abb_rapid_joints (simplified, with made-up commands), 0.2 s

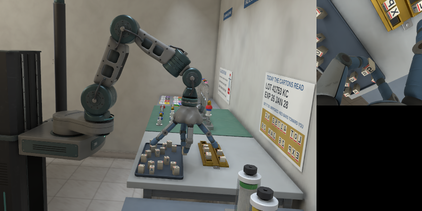R joints 25 -29 13 117 1 52 77, 538 -54 82, -3 -1 -100, 28 -96 0, 17, tips 0 -17 157, 118 0 143, 0 19 158, -121 0 141. Torso joints 588. Base. Camera 570 -1082 437, -13 97 -19, 99 14 5
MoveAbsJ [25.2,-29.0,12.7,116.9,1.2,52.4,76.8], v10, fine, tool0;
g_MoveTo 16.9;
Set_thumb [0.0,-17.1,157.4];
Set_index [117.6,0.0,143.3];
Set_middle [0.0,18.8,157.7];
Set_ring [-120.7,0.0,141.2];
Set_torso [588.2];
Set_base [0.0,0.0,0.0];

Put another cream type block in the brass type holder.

MoveAbsJ [21.5,-31.5,19.0,108.0,2.0,54.6,61.9], v300, fine, tool0;
g_MoveTo 1.8;
Set_thumb [0.0,-14.8,156.1];
Set_index [117.3,0.0,143.6];
Set_middle [0.0,15.9,155.9];
Set_ring [-121.2,0.0,141.0];
